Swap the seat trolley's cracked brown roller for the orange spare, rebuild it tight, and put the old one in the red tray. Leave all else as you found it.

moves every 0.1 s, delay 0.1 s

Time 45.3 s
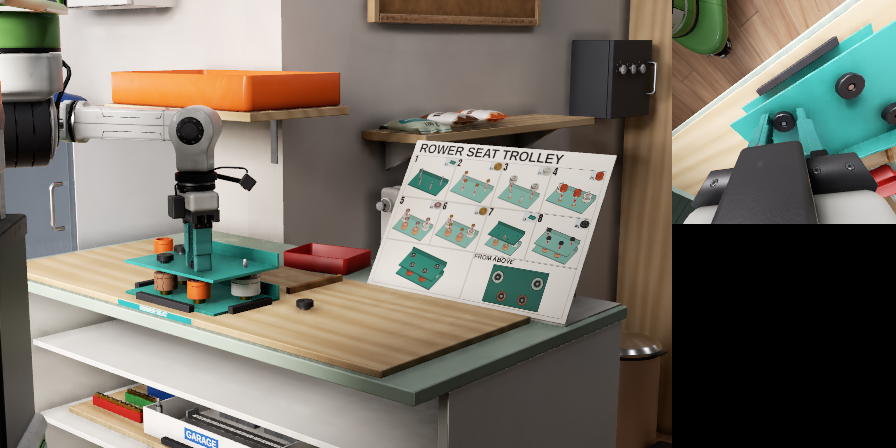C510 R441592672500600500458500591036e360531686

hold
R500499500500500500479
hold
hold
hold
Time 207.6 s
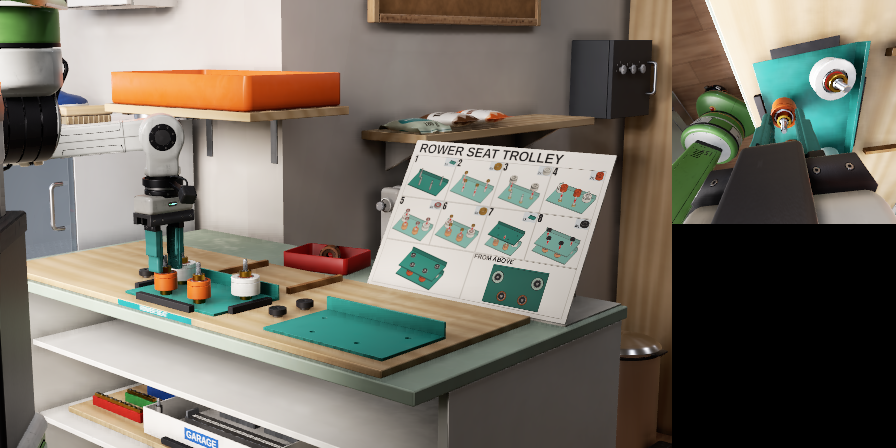C510 R425596687500600499568500574032e343542677

R509478495e510484508
R520475490
R536481482
R549489476
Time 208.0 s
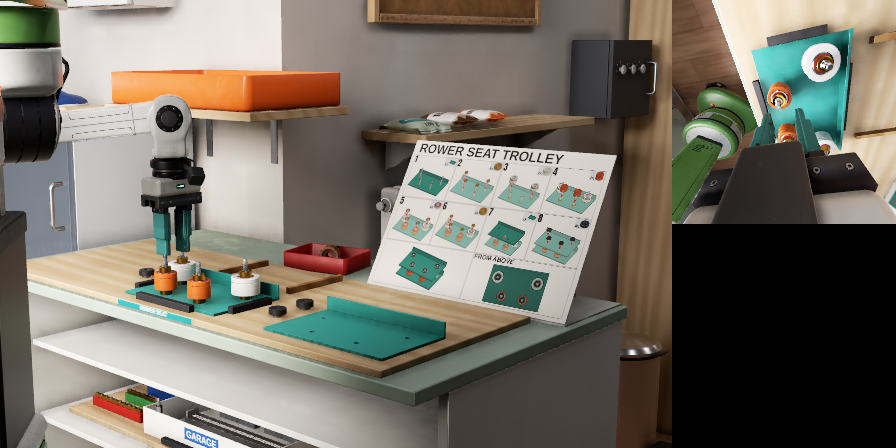C510 R431587684500600500568500574032e347537680

R556496472e559498521
R558499472501500500497e564497518
R558501471e564497514
R558501471500500500500
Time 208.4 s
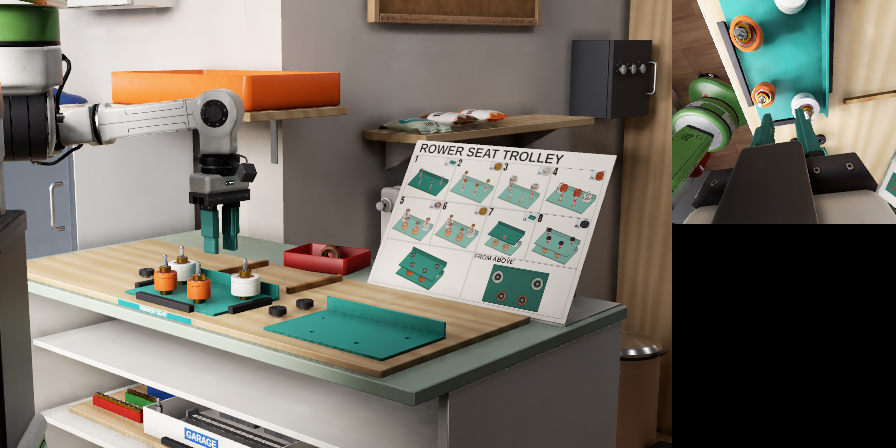C510 R454586673500600500568500573032e370536688

R558499471
R559499471
R558500471e563498494
R558500471e563496489
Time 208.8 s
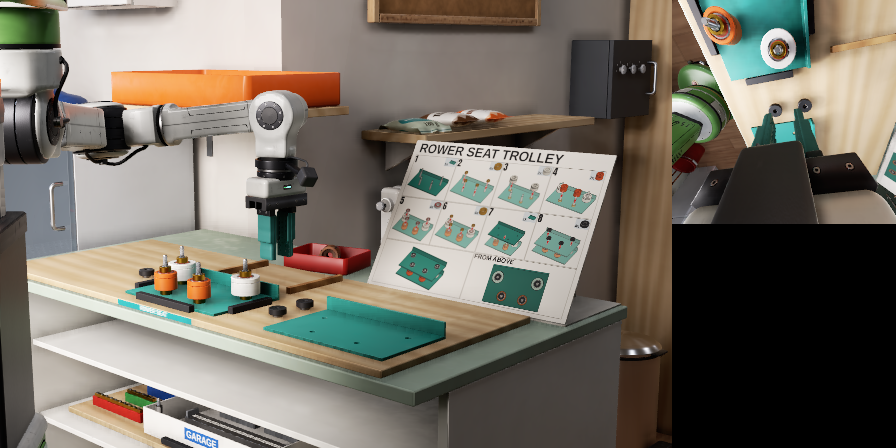C510 R478586661499600500568501574029e398536690

R558500472e563495484
R558501472500500499497e560497480
R557503472e557500476
R554506473e552501474
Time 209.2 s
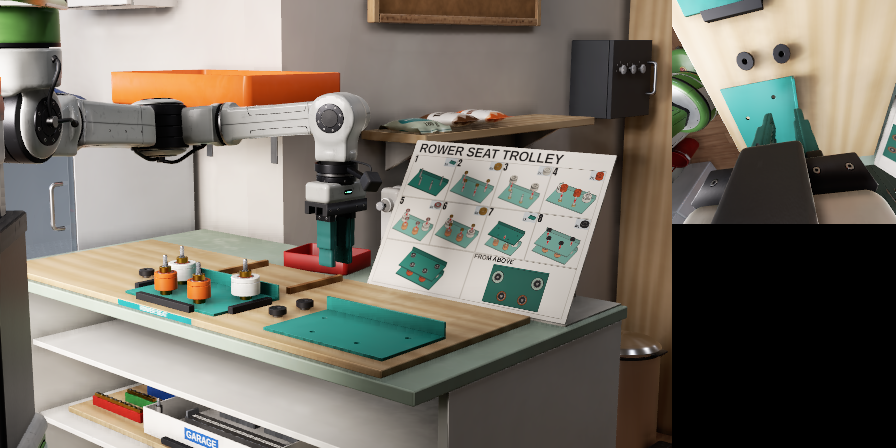C510 R502586649499600500568501574029e425534683

R542516480e540505477
R528525488
R513527495
R504522498
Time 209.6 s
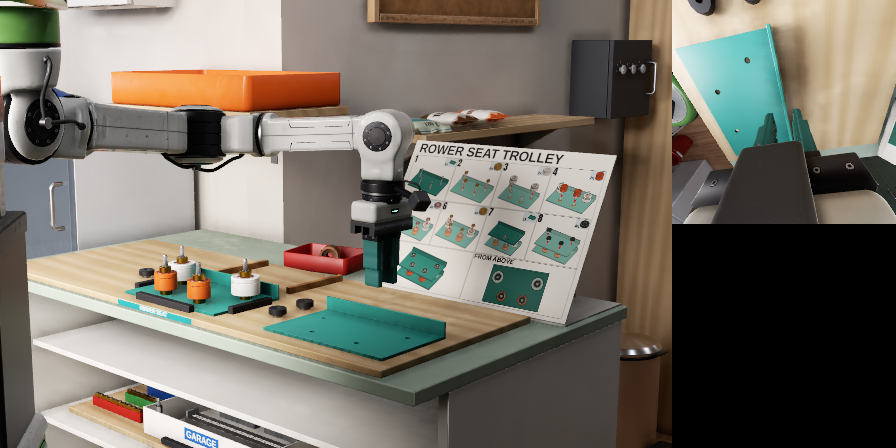C510 R518594641499600500568501574026e442536674

R500512501
hold
hold
hold
R499504500
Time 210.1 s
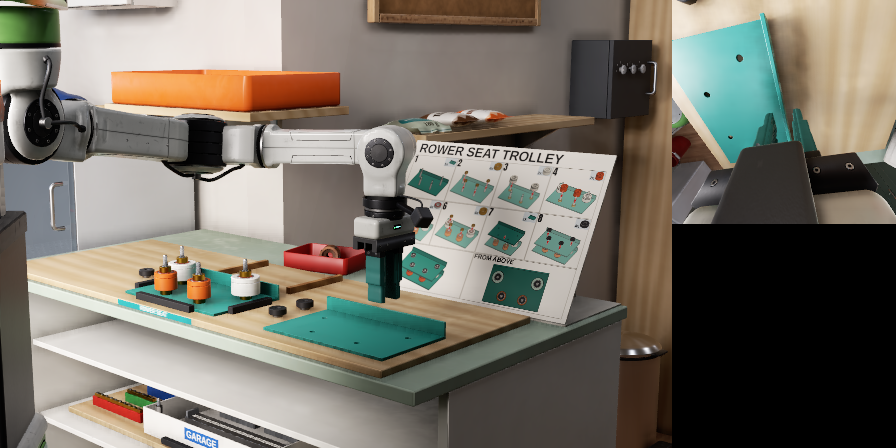C510 R518598641500600500568500574026e442540673

R499510499
R499516499
R499518500
R499515500
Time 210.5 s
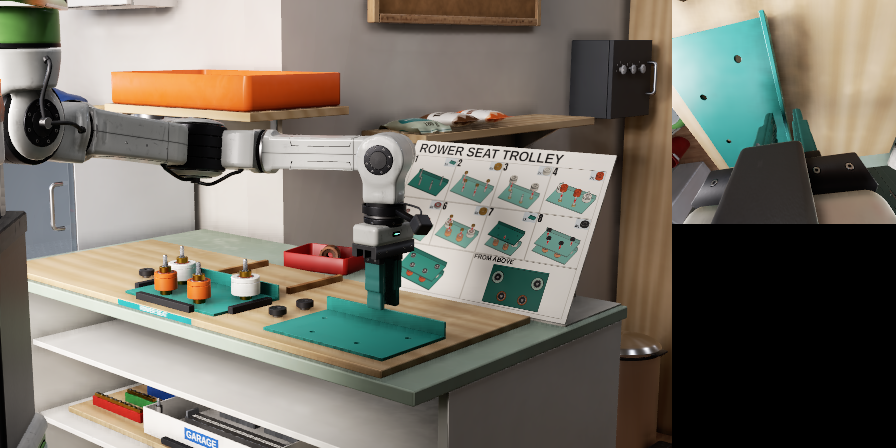C510 R518602640500600500568500574026e442542673

R500509500
hold
hold
hold
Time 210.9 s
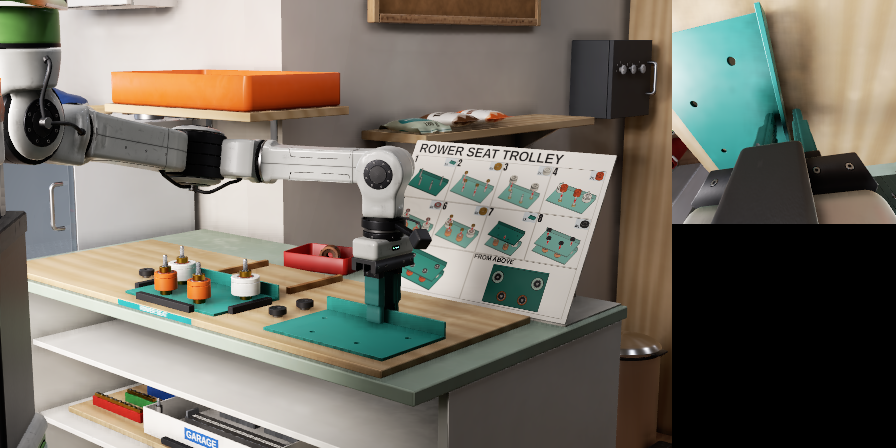C510 R518606640500600500568500574026e441545672

R500500500500500500474
hold
hold
hold
hold
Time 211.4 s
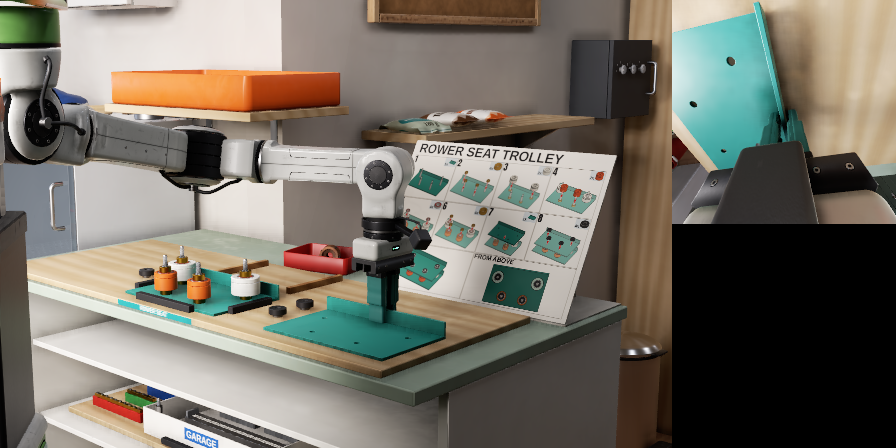C510 R518607640500600500568500574014e441545672

hold
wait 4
R500493500e501493501
R500485500e501489502
R500468500e502481503
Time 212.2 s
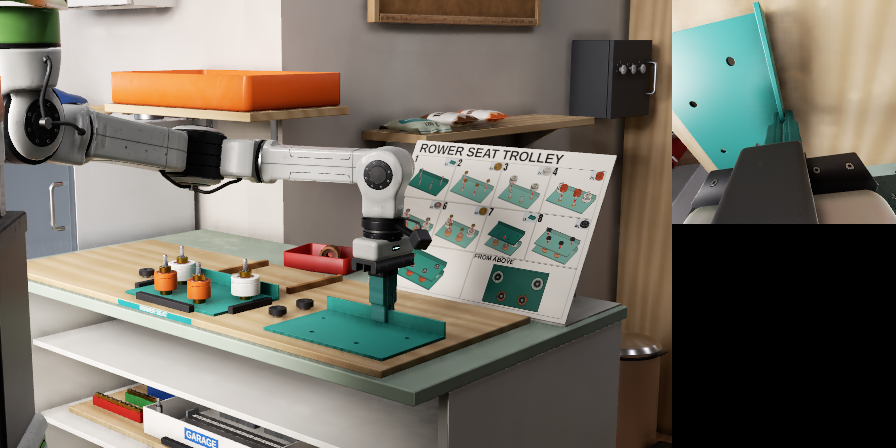C510 R518607641500600500568500574005e441544672

R498454500
R493450506499500501500
R484457514
R470472527e469487520
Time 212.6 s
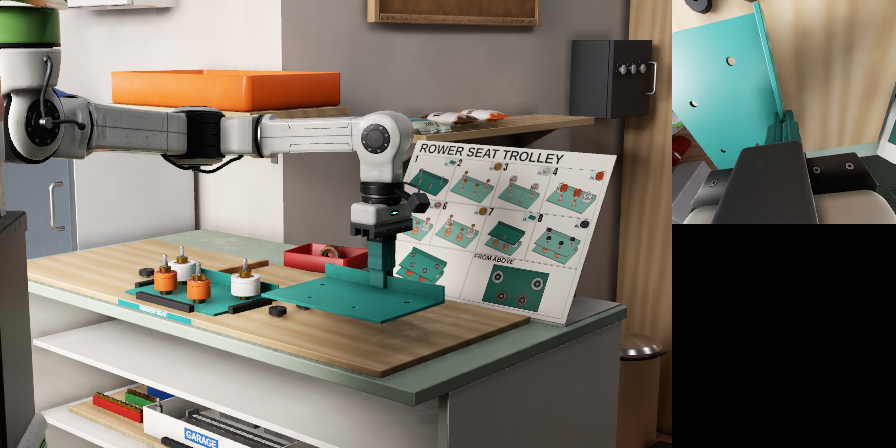C510 R517591642500600500568499573005e441536674

R458485537e455492525
R451494544e446499525
R449497545e444503521
R448499545e443503517
